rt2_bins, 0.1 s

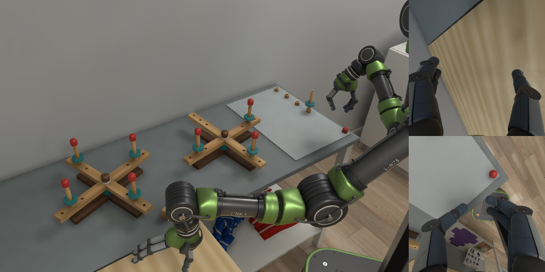R 236 -399 158, -2 0 -100, -98 -20 2, 33, tips 0 -26 145, 12 24 146, -12 25 147. L 673 472 135, 49 20 -85, -78 -33 -53, 126, tips 0 75 145, 12 -74 147, -12 -74 147. Base. Camera 398 1017 1033, 22 -76 -62, -96 -29 1

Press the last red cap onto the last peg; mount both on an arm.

0 121 121 112 128 127 122 188 128 128 128 128 128 128 128 128 128 128 128 128 128 128 128 0 128 128 128 128 128 128 128 128 128 128 128 128
